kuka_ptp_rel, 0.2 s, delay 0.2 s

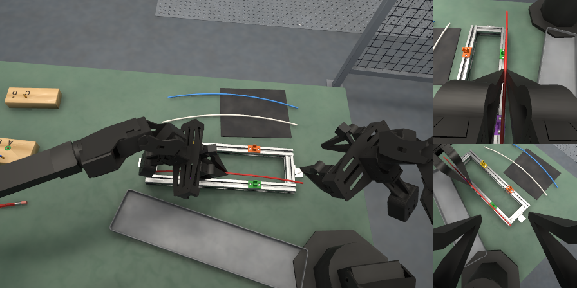R joints 5 -48 140 22 65 136, 251 -384 1038, 36 37 -85, 70 -72 -2, 66. L joints 68 60 30 24 52 145, 268 -219 937, -6 -70 -71, -100 9 -1, 2. Camera 14 -155 1553, 46 -8 -88, -4 -100 7

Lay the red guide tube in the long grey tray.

L: PTP_REL {A1 2.13, A2 -6.02, A3 11.57, A4 2.96, A5 -4.48, A6 -4.22}
L: GRIP(0.0)
